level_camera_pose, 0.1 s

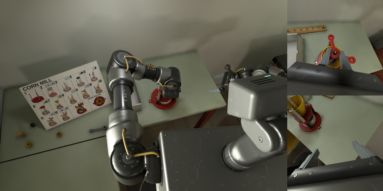R 457 992 658, -56 79 27, 44 0 90, 108. L 160 923 620, 7 71 70, 99 0 -10, 29. Base. Camera 1128, 2 87 50, 100 -2 0
R614748415444579527544500590108 L540731405507571570599500490029 B500500500

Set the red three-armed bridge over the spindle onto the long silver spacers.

L540733405507571571599500490020
